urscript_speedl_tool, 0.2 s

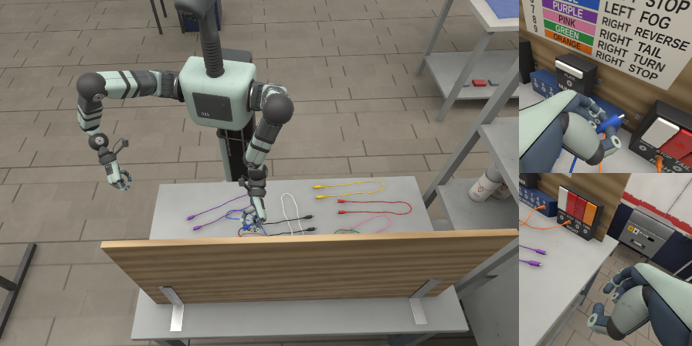R -545 1093 749, 43 91 1, 3 0 -100, 10, tips 14 24 91, 15 55 92, 5 37 63, -9 34 56. L -77 1045 524, -64 50 -58, -73 -15 67, 2, tips 15 -29 90, 15 -49 91, 5 -38 52, -9 -36 47. Base. Camera 1247, -2 81 59, 100 3 0

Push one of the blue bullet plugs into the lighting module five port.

speedl(in_tool([0.000, 0.000, 0.000, 0.00, 0.00, 0.00]), a=5) # right
rq_move(224) # right
set_thumb([0.000, 0.000, 0.000]) # right
set_index([0.000, 0.000, 0.000]) # right
set_middle([0.000, 0.000, 0.000]) # right
set_ring([0.000, 0.000, 0.000]) # right
speedl(in_tool([0.036, 0.024, -0.032, -0.37, 0.13, 0.17]), a=5) # left
rq_move(255) # left
set_thumb([0.000, 0.000, 0.000]) # left
set_index([0.000, 0.000, 0.000]) # left
set_middle([0.000, 0.000, 0.000]) # left
set_ring([0.000, 0.000, 0.000]) # left
set_base([0.000, 0.000, 0.00])
